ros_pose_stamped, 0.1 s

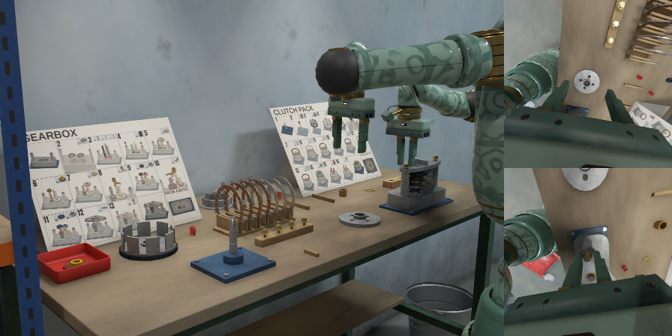R 371 17 142, -1 1 -100, 100 8 -1, 22. L 377 267 217, 1 0 -100, 100 -2 1, 67. Base. Camera -477 1364 466, 72 -65 -22, -67 -74 0
right_pose: {position: {x: 0.3708, y: 0.0174, z: 0.1423}, orientation: {x: -0.678, y: -0.735, z: -0.001, w: 0.007}}
right_gripper: {position: 0.0219}
left_pose: {position: {x: 0.3767, y: 0.2674, z: 0.2168}, orientation: {x: 0.713, y: 0.701, z: 0.003, w: 0.002}}
left_gripper: {position: 0.0673}
base: {forward: 0.0000, left: 0.0000, turn_left: 0.000}

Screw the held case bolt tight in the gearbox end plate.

right_pose: {position: {x: 0.3712, y: 0.0177, z: 0.1420}, orientation: {x: -0.601, y: -0.799, z: 0.000, w: 0.007}}
right_gripper: {position: 0.0000}
left_pose: {position: {x: 0.3767, y: 0.2674, z: 0.2171}, orientation: {x: 0.713, y: 0.701, z: 0.003, w: 0.002}}
